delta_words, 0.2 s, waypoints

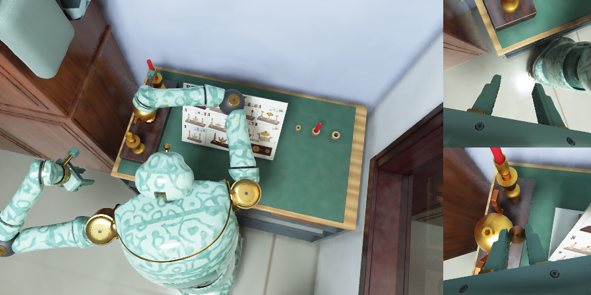R -290 1181 653, -7 86 51, 99 0 15, 23. L -519 1177 327, 22 95 20, 67 0 -74, 47. Base. Camera 1444, -2 94 35, 100 2 0

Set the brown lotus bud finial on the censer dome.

R left 45 down 13 away 6 tipaway 1 close 23 L right 0 tipaway 0 B500500500
